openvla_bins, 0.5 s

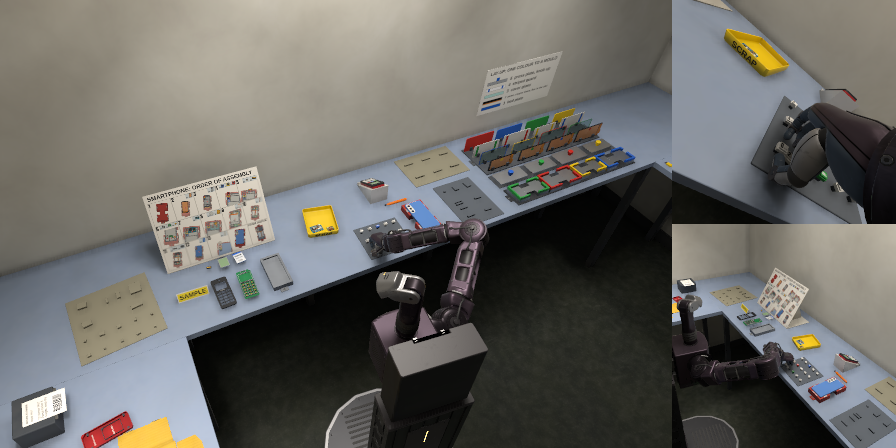R 146 103 1920, -12 62 78, -35 -76 55, 13, tips 14 21 91, 14 57 92, 6 36 59, -8 34 52, -18 33 46. Base. Camera 2276, 1 -70 -72

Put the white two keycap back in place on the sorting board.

128 126 126 128 128 128 37 128 128 128 128 127 128 128 128 130 128 128 130 127 128 130 128 128 128
